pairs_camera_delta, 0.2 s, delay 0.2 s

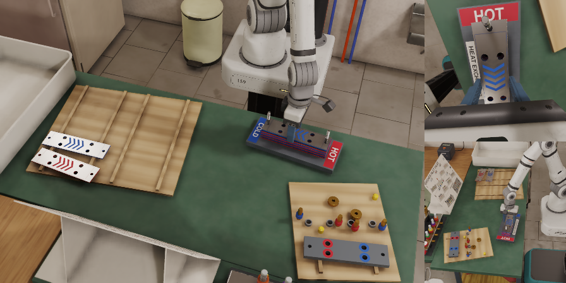R 242 -30 1512, 1 67 74, -43 67 -61, 54. Base. Camera 1156, 0 -68 -74

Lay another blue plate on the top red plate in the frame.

position x=+0 y=+1 z=+1 rotation rx=+0.5 ry=+0.0 rz=+0.0 grip=+10 | base forward=+0 left=+0 turn_left=+0.0
